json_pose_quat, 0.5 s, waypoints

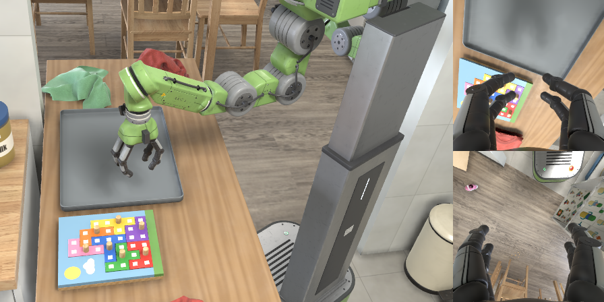R 443 -288 116, 0 0 -100, 0 100 0, 126, tips 18 -74 147, 18 74 147, -18 74 147, -18 -74 147. L 134 663 144, -1 0 -100, -13 -99 0, 45, tips 18 30 147, 18 -30 146, -18 -30 147, -18 30 147. Base. Camera -717 1244 1051, 53 -57 -63, -65 -75 12
{"right": {"position": [0.443, -0.288, 0.116], "rotation": [0.001, 0.000, -1.000, 0.000], "gripper": 0.126, "thumb": [0.018, -0.074, 0.147], "index": [0.018, 0.074, 0.147], "middle": [-0.018, 0.074, 0.147], "ring": [-0.018, -0.074, 0.147]}, "left": {"position": [0.134, 0.663, 0.144], "rotation": [0.001, -0.998, 0.065, 0.003], "gripper": 0.045, "thumb": [0.018, 0.030, 0.147], "index": [0.018, -0.030, 0.146], "middle": [-0.018, -0.030, 0.147], "ring": [-0.018, 0.030, 0.147]}, "base": [0.000, 0.000, 0.000]}

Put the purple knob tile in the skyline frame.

{"done": true}
